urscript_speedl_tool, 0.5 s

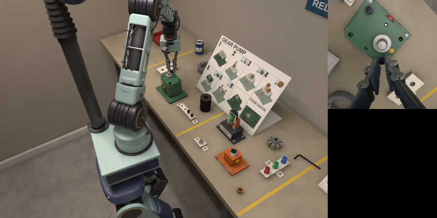R -12 825 1119, -1 100 0, -100 -1 8, 12. Base. Camera 1805, -5 71 71, 100 6 0

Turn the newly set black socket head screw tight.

speedl(in_tool([0.006, -0.013, 0.000, 0.00, 0.00, 2.11]), a=5)
rq_move(255)
set_base([0.000, 0.000, 0.000])
